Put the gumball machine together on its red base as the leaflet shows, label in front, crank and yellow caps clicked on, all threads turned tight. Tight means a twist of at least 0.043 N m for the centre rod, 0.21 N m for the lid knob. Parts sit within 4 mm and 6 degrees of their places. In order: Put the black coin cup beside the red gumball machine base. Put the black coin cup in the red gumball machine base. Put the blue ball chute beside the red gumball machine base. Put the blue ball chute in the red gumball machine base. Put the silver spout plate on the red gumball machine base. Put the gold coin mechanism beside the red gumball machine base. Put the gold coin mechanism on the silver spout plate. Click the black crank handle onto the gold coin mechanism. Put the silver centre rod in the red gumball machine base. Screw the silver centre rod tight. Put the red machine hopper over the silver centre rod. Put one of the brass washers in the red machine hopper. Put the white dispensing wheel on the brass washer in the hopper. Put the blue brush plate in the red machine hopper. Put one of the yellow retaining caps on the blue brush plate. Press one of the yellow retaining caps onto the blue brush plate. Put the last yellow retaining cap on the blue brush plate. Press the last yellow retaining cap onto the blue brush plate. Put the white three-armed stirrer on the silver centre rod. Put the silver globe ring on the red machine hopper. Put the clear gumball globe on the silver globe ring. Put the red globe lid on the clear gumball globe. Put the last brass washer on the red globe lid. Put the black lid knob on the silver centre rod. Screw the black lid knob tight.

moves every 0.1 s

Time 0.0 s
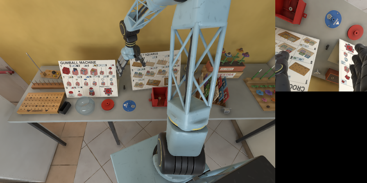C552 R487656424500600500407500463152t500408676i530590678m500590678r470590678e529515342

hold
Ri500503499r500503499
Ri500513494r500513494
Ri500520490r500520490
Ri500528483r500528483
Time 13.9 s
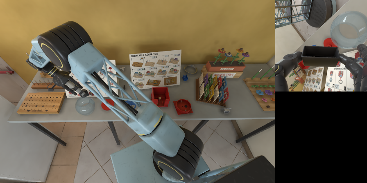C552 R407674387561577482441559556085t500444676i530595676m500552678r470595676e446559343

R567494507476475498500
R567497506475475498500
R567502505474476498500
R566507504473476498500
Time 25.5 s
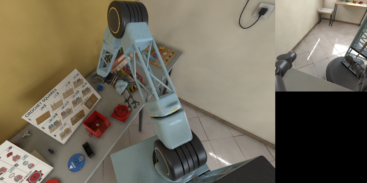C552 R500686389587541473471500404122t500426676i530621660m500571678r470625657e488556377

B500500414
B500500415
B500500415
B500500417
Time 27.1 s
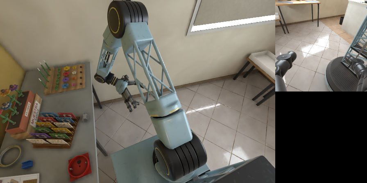C552 R500686389587541473471500404122t500426676i530621660m500571678r470625657e488556377

R499500499 B500500461
B500500466
B500500471
B500500477
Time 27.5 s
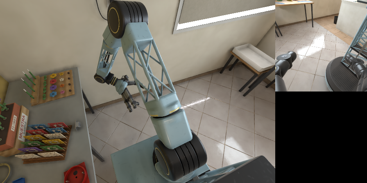C552 R500686389587541473471500404122t500426676i530621660m500571678r470625657e488556376

B500500483
R499500500 B500500488
B500500493
B498500497
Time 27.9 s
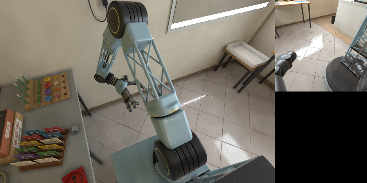C552 R500686389587541473471500404122t500426676i530621660m500571678r470625657e487556377

B491500500
B481500501
B470500501
B459500500
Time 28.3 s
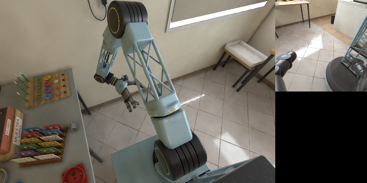C552 R500686389587541473471500404122t500426676i530621660m500571678r470625657e488556376

B450500500
B443500500
B437500501
B431500500
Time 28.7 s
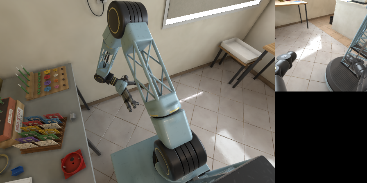C552 R500686389587541473471500404122t500426676i530621660m500571678r470625657e488556376

B428500500
B428500500
B430500501
B433500501
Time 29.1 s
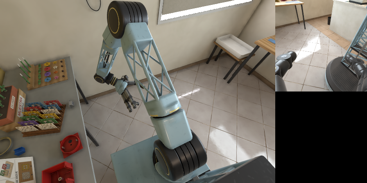C552 R500686389587541473471500404122t500426676i530621660m500571678r470625657e487556377

B437500500
B443500500
B452500500
B461500500
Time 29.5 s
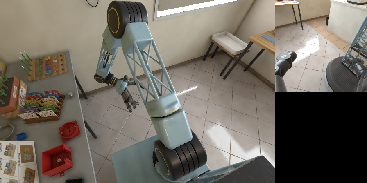C552 R500686389587541473471500404122t500426676i530621660m500571678r470625657e487556377

B472500500
B483500500
B493500501
B499500507
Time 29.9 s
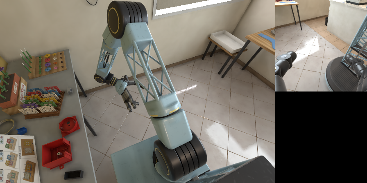C552 R500686389587541473471500404122t500426676i530621660m500571678r470625657e487556377

B501500516
B500500527
R499500499 B500500538
B500500548
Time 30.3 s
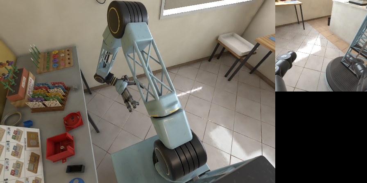C552 R500686389587541473471500404122t500426676i530621660m500571678r470625657e487556377

B501500556
R499500500 B500500563
B500500569
B500500574
